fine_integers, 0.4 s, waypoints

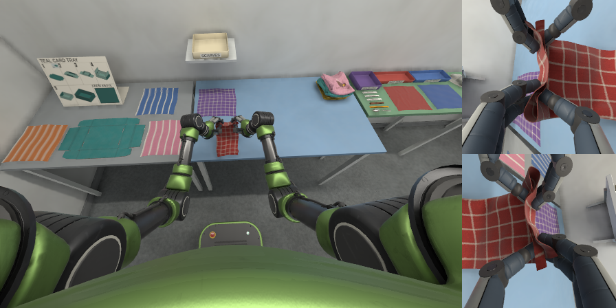R 681 -48 920, 73 50 -46, 54 -1 84, 0, tips 0 -5 144, 12 7 146, -12 8 146. L 683 30 914, 71 -52 -47, -54 1 -84, 0, tips 0 6 143, 12 -6 145, -12 -7 145. Base. Camera 99 -3 1633, 47 -2 -88, -4 -100 0
68122,-4762,92022,14646,19516,13994,0,0,-541,14391,1151,715,14593,-1152,781,14580,68336,3005,91358,-14381,19849,-14073,0,0,566,14325,1152,-628,14532,-1152,-748,14503,0,0,0

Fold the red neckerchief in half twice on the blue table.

70105,-4807,90915,15046,19733,13837,59,0,-48,14172,1151,154,14377,-1151,348,14425,70301,2973,90240,-14711,20066,-13902,0,0,-785,13635,1151,535,14016,-1151,358,14015,4,-2,-2
